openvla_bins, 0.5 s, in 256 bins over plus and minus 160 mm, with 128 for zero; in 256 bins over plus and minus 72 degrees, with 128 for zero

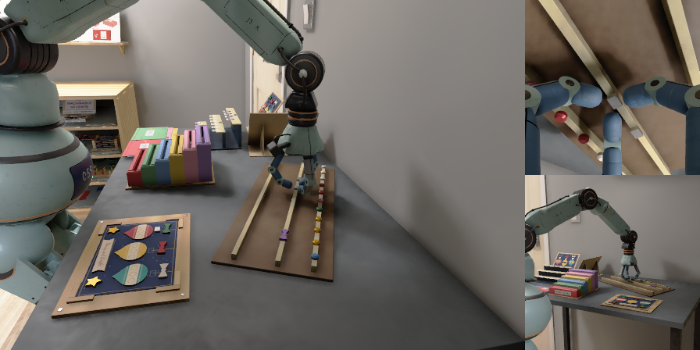R 78 30 726, -2 92 40, -32 -39 87, 22, tips 0 -19 133, 17 9 132, -16 9 133. Base. Camera 336, 2 -92 -40

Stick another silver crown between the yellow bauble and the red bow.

129 128 129 128 128 128 17 128 134 128 124 126 128 134 125 127 128 128 128
